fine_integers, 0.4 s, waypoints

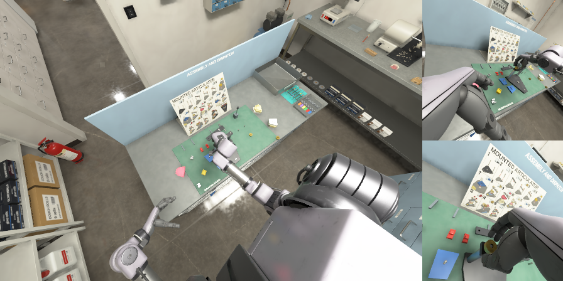R 406 -317 146, 3 -2 -100, 87 -50 4, 35, tips 15 22 124, 23 72 125, 5 72 125, -11 40 66, -27 38 59. L 298 94 244, -50 -67 -55, -86 47 21, 96, tips 15 12 123, 26 -105 124, 5 -106 125, -16 -106 122, -40 -102 103. Base. Head -48 66. Camera 200 -44 962, 27 -30 -91, -74 -67 0
40629,-31679,14595,26938,15547,290,3534,1523,2153,12382,2274,7205,12515,500,7169,12499,-1130,3994,6574,-2707,3770,5913,29779,9369,24442,12132,-18100,3864,9600,1502,1198,12309,2592,-10545,12443,500,-10622,12529,-1612,-10633,12169,-3973,-10204,10317,0,0,0,-8374,11521

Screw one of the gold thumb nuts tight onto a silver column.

40521,-31710,14797,20564,23413,371,3590,1535,2163,12383,2265,7128,12514,500,7093,12494,-1153,4018,6500,-2748,3813,5860,29788,9316,24421,12130,-18098,3865,9600,1500,1194,12310,2592,-10540,12445,500,-10616,12531,-1611,-10632,12169,-3972,-10201,10319,4,-6,3,-8370,11521
